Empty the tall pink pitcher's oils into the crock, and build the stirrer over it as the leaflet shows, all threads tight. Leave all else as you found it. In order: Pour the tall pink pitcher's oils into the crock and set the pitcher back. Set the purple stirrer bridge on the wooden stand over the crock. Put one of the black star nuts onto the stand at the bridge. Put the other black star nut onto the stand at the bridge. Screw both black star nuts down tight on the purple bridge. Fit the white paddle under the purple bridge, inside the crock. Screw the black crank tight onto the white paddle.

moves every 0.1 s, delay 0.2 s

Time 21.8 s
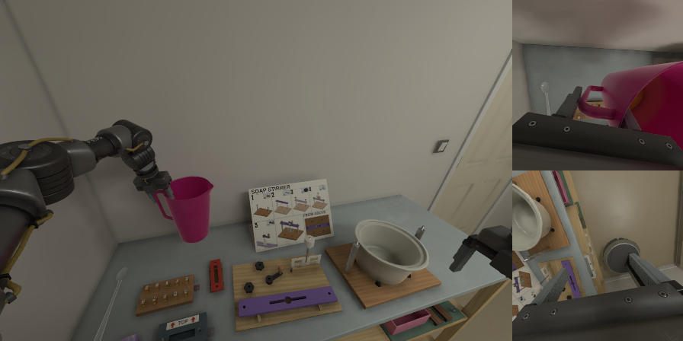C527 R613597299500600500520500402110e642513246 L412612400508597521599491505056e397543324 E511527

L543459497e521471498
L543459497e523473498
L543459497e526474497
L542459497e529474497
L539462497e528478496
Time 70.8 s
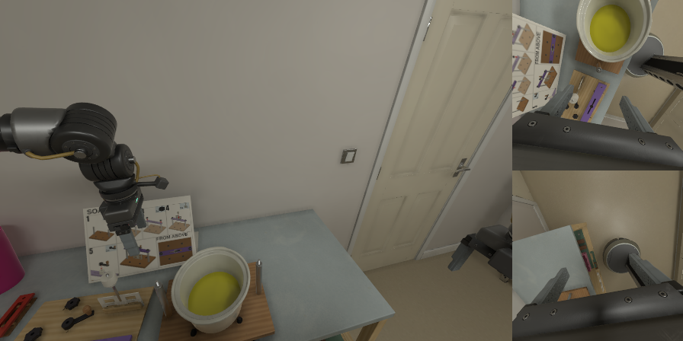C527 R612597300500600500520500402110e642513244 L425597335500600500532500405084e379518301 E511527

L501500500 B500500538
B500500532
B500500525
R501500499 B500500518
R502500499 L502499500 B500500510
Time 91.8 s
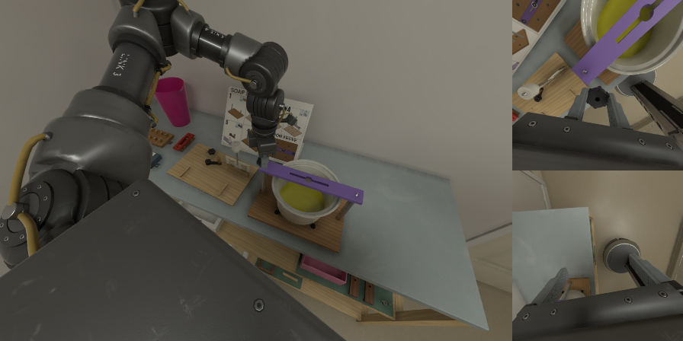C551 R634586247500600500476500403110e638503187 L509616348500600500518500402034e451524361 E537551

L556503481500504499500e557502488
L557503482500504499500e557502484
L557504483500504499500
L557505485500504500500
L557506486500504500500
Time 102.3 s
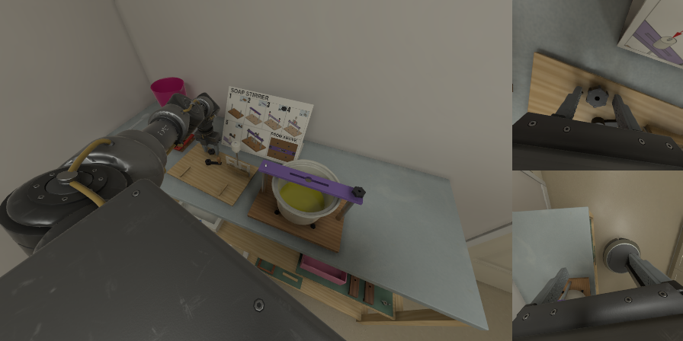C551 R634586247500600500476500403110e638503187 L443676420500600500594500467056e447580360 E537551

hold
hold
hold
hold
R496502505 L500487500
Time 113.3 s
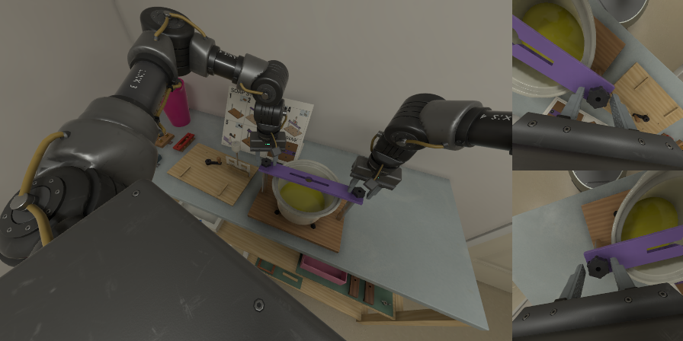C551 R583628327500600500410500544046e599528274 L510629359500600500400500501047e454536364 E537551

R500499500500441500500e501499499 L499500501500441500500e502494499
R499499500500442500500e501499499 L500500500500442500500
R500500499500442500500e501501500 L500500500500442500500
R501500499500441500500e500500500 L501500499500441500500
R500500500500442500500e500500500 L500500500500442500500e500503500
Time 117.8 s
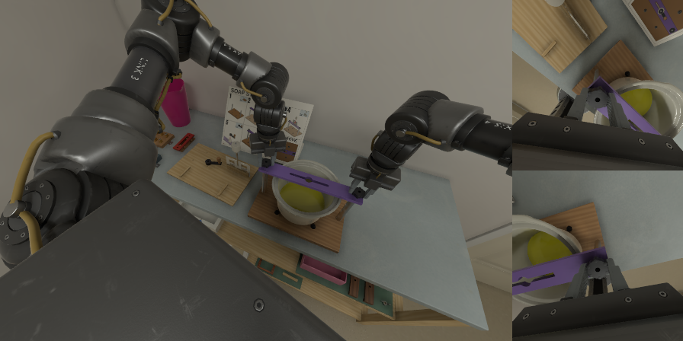C551 R583629327500600500585500448034e605540274 L510629359500600500600500505035e458527361 E537551

hold
hold
R501500499500500500513 L501500499500500500512
hold
hold
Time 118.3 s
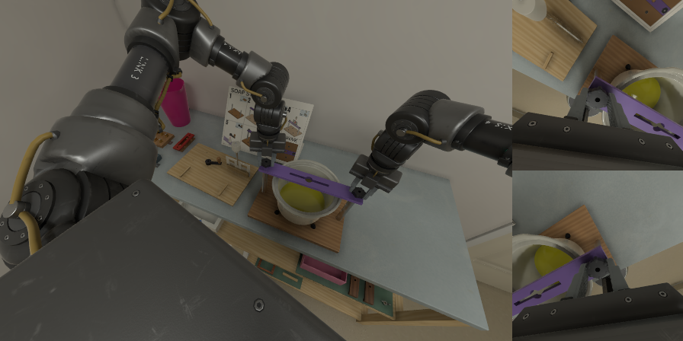C551 R583629327500600500577500436034e605541274 L510629359500600500600500491035e459526361 E537551

hold
hold
R499499500
R499499500500487500500 L500499500500488500500
R500499500500466500500 L500499500500466500500
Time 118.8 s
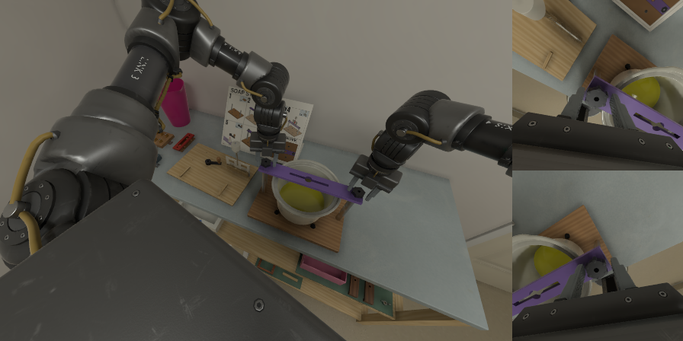C551 R583629327500600500577500436047e605541274 L510629359500600500600500491047e459526361 E537551

R500500500500449500500 L500500500500449500500
R500500499500443500500e494485501 L500500500500443500500
R500500499500442500500 L500500500500442500500
R500499500500441500500 L499500500500441500500
R500500500500441500500 L500500500500441499500
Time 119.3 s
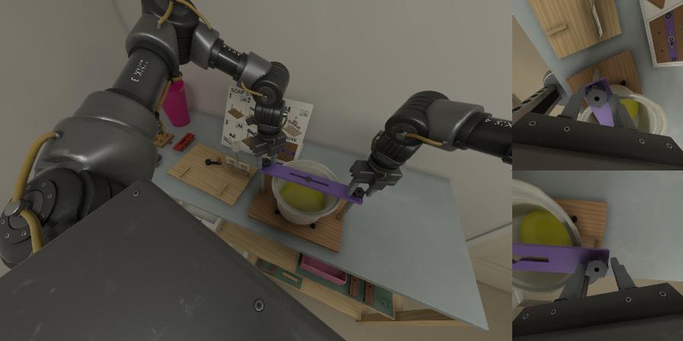C551 R583629327500600500600500500047e603537274 L510629359500600500583500556047e457528362 E537551

R500500499500441500500e491485501 L500500500500441500500e497505502
R500500500500442500500 L500500500500442500500
R500499500500442500500 L500499500500442500500
R500500500501442500500e496494501 L500500499500442500500
R500500499501441500500e500498500 L500500499500441500500
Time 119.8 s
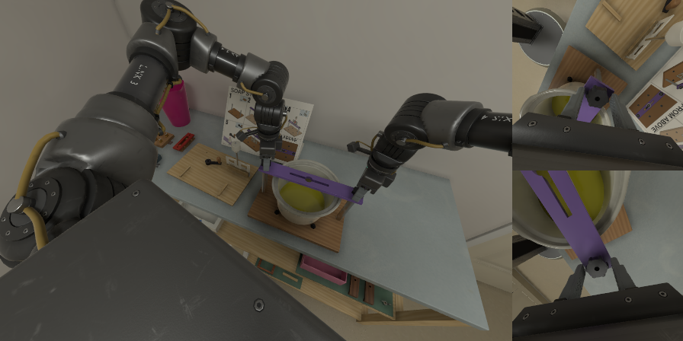C551 R583629327500600500553501585047e600530274 L510629359500600500497500600047e456532363 E537551

R500500499500442500500e502503500 L500500500500441500500
R500500500500442500500e501502500 L501500500500441500500
R500500500500442500500e499499500 L500500500500442501500
R500500500500441500500e499499500 L500500500500441501500
R500499500500441500500e500500500 L500500500500441500500
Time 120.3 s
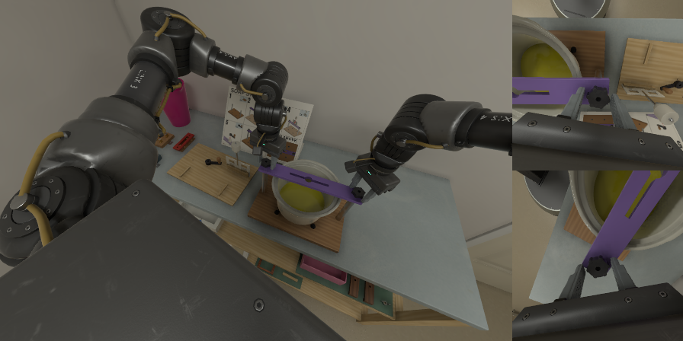C551 R582629327500600500457500591047e599529274 L510629359500600500414500550047e454536364 E537551

R500499500500441500500e500500500 L500500499500441500500e501497499
R500500499501442500500e501500500 L500500499500442500500e502493499
R500500499500442500500e500500500 L500499500500442500500
R500500500500442500500e499499500 L500499500500442500500
R500500500500441500500e499499500 L500500500500441500500
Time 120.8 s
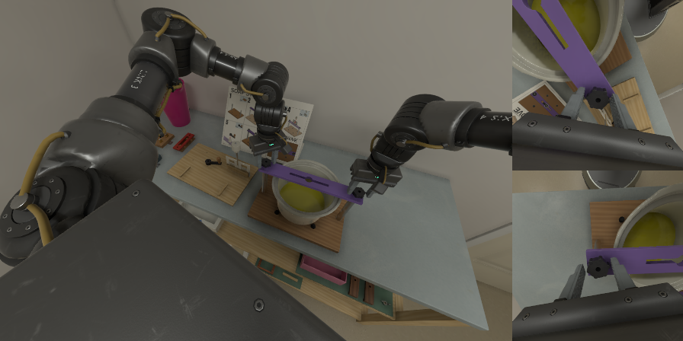C551 R583629327500600500401500512047e599529274 L510629359500600500411500454047e455536364 E537551

R500500500500441500500e501501499 L499500500500441500500e502497500
R500500500500441500500 L500500500500441500500
R500500500500441500500e500499500 L501499499500442500500e501498499
R500499499500441500500e502501499 L500500499500441500500
R500500500500454500500 L499500500500454500500
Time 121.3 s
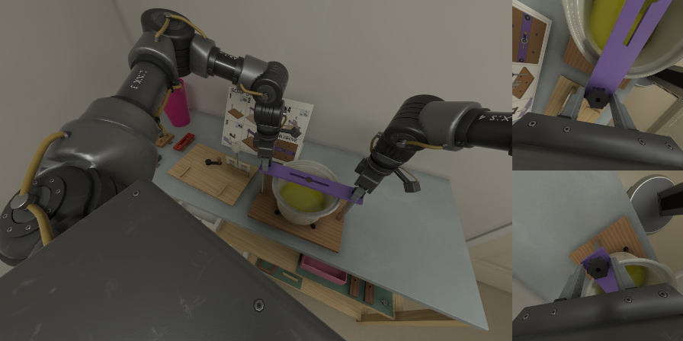C551 R583629327500600500437500422047e598528274 L510629359500600500492500400047e454536364 E537551

R500500500500475500500 L500500500500475500500
L500500500500492500500
hold
R500500500500500500478 L500500499499500500478
hold
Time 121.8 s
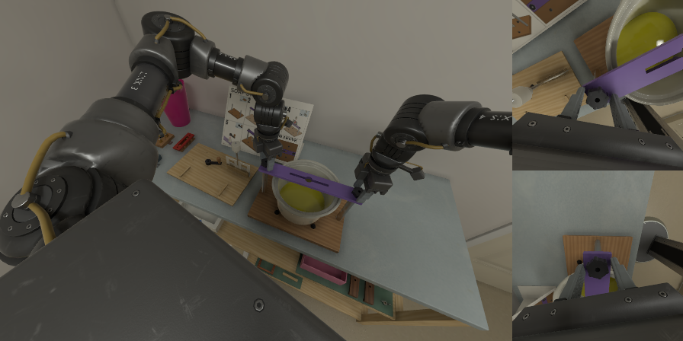C551 R583629327500600500484500401047e598528274 L510629359500600500543500410047e454537364 E537551

hold
hold
hold
hold
R500500499500512500500 L501500499500512500500
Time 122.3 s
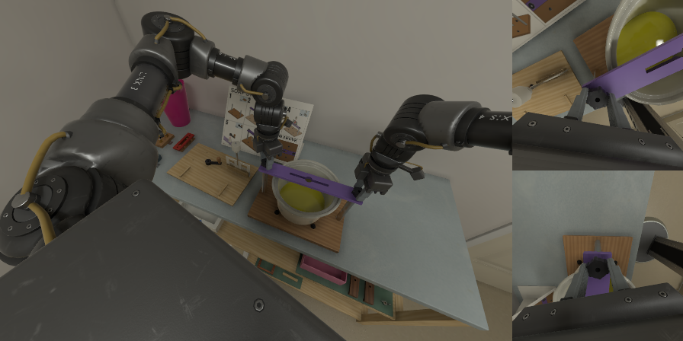C551 R583629327500600500484500401035e598528275 L510629359500600500543500410035e454537364 E537551

R500500500500534500500 L501500499500534500500
R500500500500551500500 L500500499500551500500e502494499
R500500500500557500500 L500500500500558500500
R500500500500559500500 L500500500500559500500
R500500500500559500500 L500500500500559500500e502494499
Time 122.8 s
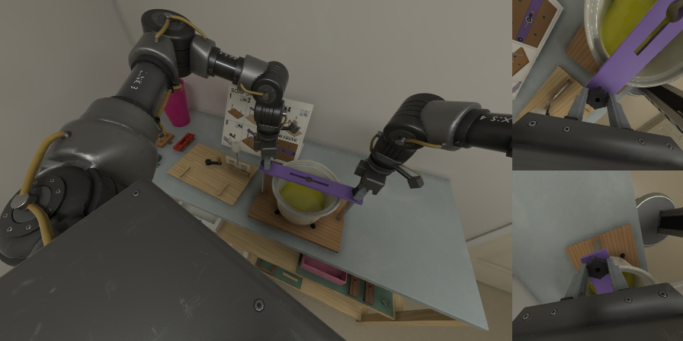C551 R583629327500600500440500420034e600530274 L510629359500600500496500400035e454536364 E537551

R501500500500558500500 L500500500500559500500
R501500500501558500500 L501500500500559500500
R501500500501558500500e504507499 L501500500500559500500e502492499
R501500500500559500500e502502499 L501500500500559500500
R501500500500558500500e501499499 L501500500500558500500
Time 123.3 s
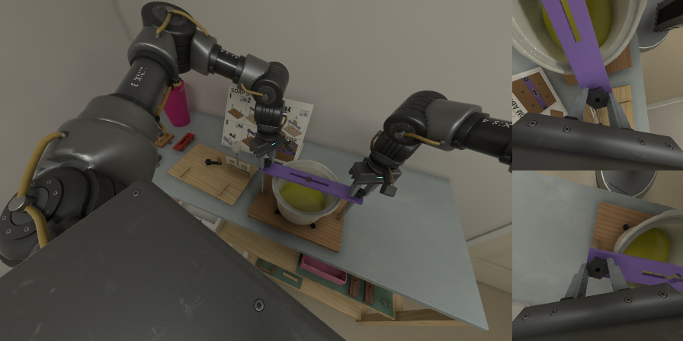C551 R582629327500600500400500497034e603538274 L510629359500600500419500442035e455534363 E537551

R501500500500559500500e501499499 L501500500500559500500
R502500500500559500500e502501499 L501500500500559500500
R502500500500559500500e500499500 L501500500500559500500
R502500500500559500500e500499500 L501500500500559500500
R502500500500558500500e501500499 L501500500500559500500e498503501
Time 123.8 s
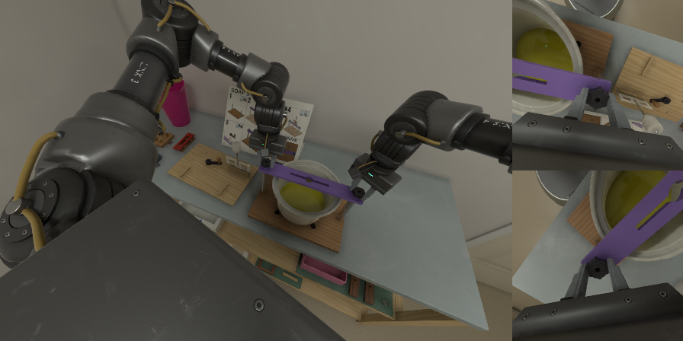C551 R582629327500600500444500583034e604539274 L510629359500600500407500538035e457530362 E537551

R502500500500558500500e501499499 L501500500500559500500
R502500499500558500500e501499499 L502500500499559500500
R502500499500558500500e501498499 L502500500500559500500
R502500499500559500500e501500500 L502500500500559500500e499503501
R502500499500559500500e502501499 L502500500500559500500
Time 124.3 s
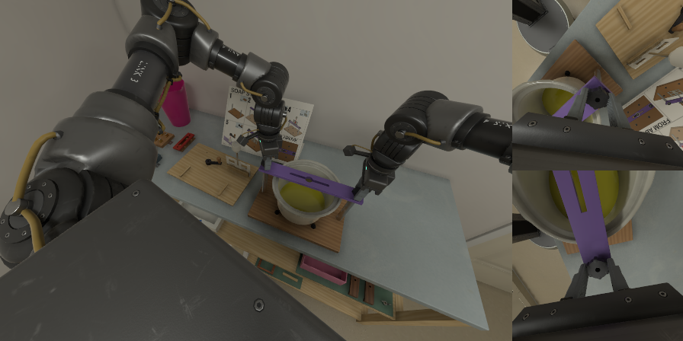C551 R583629327500600500549500587034e604538274 L510629359500600500493500600035e458529362 E537551

R502500499500559500500e500499500 L502500500500559500500
R502500499500558500500e500500500 L502500499500559500500
R502500498500559500500e500499500 L502500499500559500500e499504501
R501500498500559500500 L502500499500559500500
R501500498500559500500 L501500499500559500500
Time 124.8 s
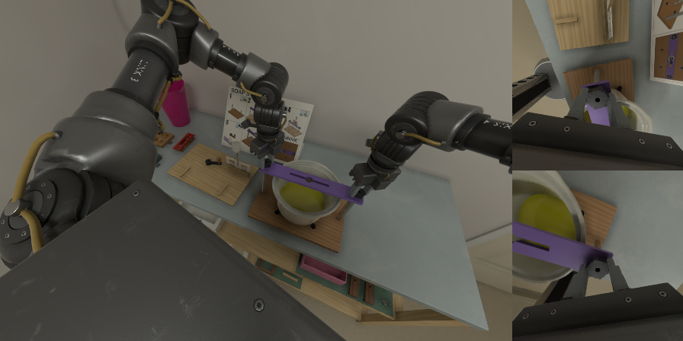C551 R583629328500600500600500506034e604539274 L510630359500600500581500559035e458528362 E537551

R501500498500546500500 L501500499500546500500
R501500498499525500500e499503501 L501500499500525500500
hold
hold
hold
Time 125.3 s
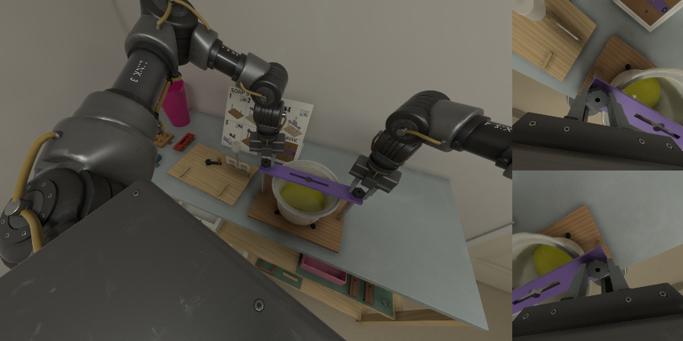C551 R583629328500600501578500438034e605542273 L510630359500600500600500490035e457529362 E537551

R501500499500499500512 L501500499500500500512
hold
hold
hold
R500499499
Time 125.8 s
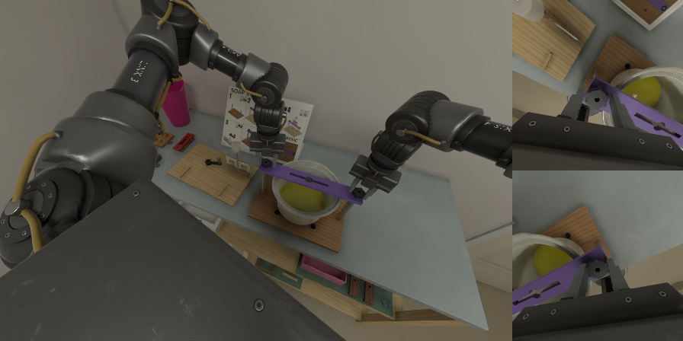C551 R583629327500600500578500438041e605542274 L510630359500600500599500490047e457529362 E537551

hold
R499500500500488500500 L500499500500488500500
R499500500500467500500 L500499500500467500500
R500500500500450500500 L500500500500449500500
R500499500500443500500e494484501 L500500500500442500500
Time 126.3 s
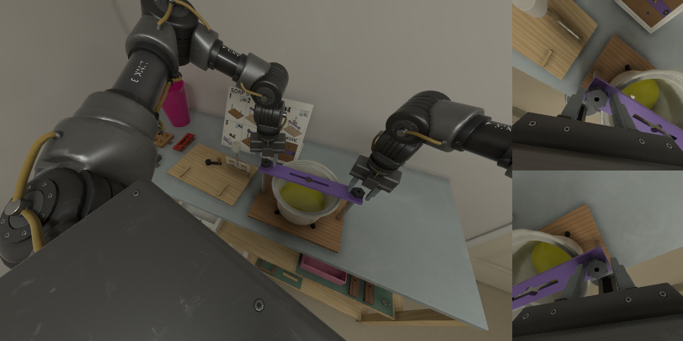C551 R583629327500600500585500447046e605541274 L510630359500600500600500501047e457529362 E537551

R500500500500441500500 L499500500500441500500
R499500499500440499500 L500500499500441500500e498504501
R500500499500442500500 L500500499500442500500
R500499500500442500500 L500500499500442500500
R501500500500442500500e491484501 L500500500500441500500
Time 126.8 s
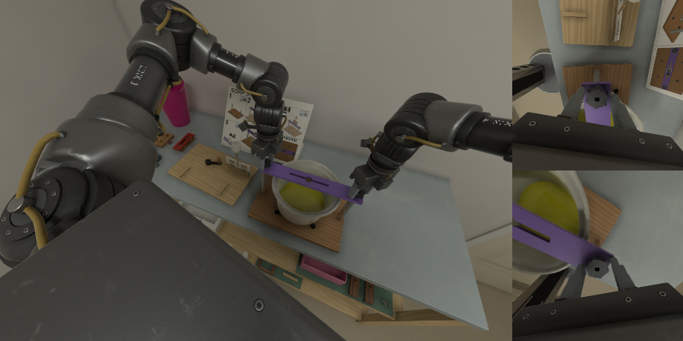C551 R582629327500600500591500541046e603535274 L510629359500600500555500584047e456532363 E537551

R500500500500442500500 L500500500500442500500
R500499500500441500500e494491501 L500500500500441500500
R499499500500441500500e500500500 L500500500500441500500
R500500500500441500500e502502499 L500499500500441500500
R501501499500442500500 L501500500500442500500
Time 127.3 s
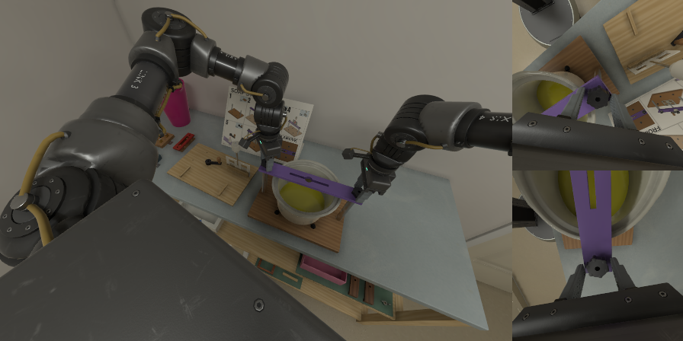C551 R583629327500600500514500599046e599529274 L510630359500600500459500591047e455536364 E537551

R501500499500442500500e500499500 L500500499500442500500e501499499
R499499500500442500500e501500500 L500500499500442500500e503493498
R499500500501441500500e501501500 L500499500500441500500
R500500500501441500500e501501500 L500500500500441500500
R501500500500442500500e500500500 L500500500500442500500
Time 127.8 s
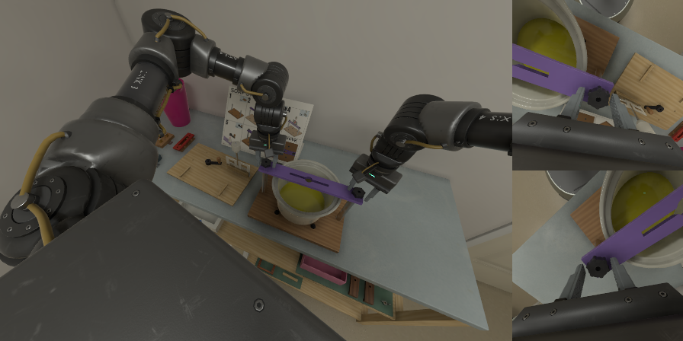C551 R583629327500600500424500565046e599529274 L510630359500600500401500514047e454536364 E537551

R500500500500441500500e499499500 L499500500500441500500e501497500
R500500500500442500500e500499500 L500500500500442500500e502494499
R500499499500442500500e501501500 L500499499500442500500
R500500499500442500500e501500499 L500499499500442500500
R500500500500441500500e500501500 L500500500500441500500
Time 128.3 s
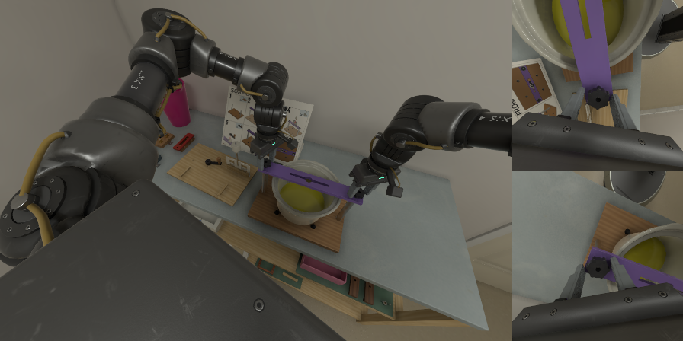C551 R583629327500600500404500471046e599529274 L510630359500600500435500424047e454536364 E537551

R500500500500441500500e500500500 L500500500500441500500e502497499
R500500500500441500500e500500500 L500500500500441500500
R500500500500454500500e501501500 L500499500500454500500
R500499500500475500500 L500500499500475500500
R500499500500492500500 L500500500500492500500
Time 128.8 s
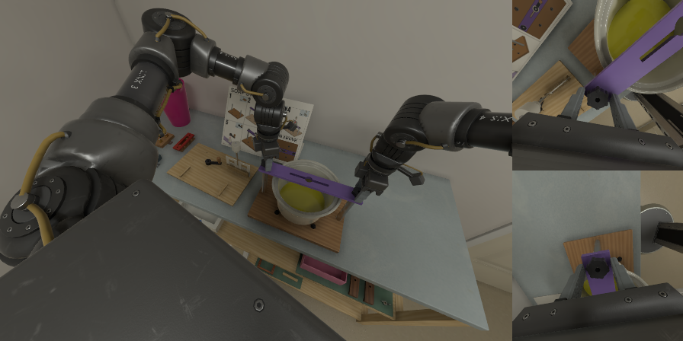C551 R583629327500600500472500404046e599529274 L510629359500600500529500404047e455536364 E537551

hold
R500500500500500500478 L500500500499500500478
hold
hold
hold
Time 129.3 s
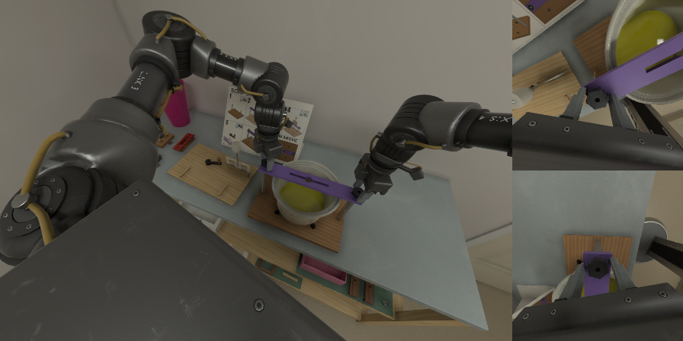C551 R583629327500600500486500401040e599529274 L510630359500600500541500409036e454537364 E537551

hold
hold
R500500499500512500500 L500500499500512500500
R500500500500534500500 L500500499500534500500e502494499
R500500500500551500500 L500500499500551500500
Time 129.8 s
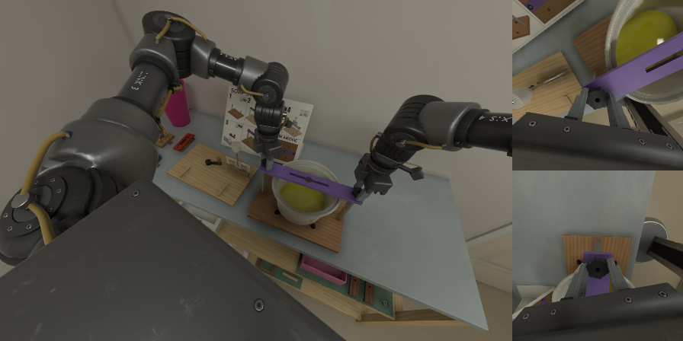C551 R583629327500600500484500401034e599529275 L510630359500600500540500408034e454537364 E537551

R500500500500557500500 L500500499500557500500
R500500500500558500500 L500500500500558500500e501494499
R500500500500558500500 L500500500500558500500
R501500500500559500500 L500500500500558500500
R501500500500559500500e505510499 L500500500500558500500e503491498
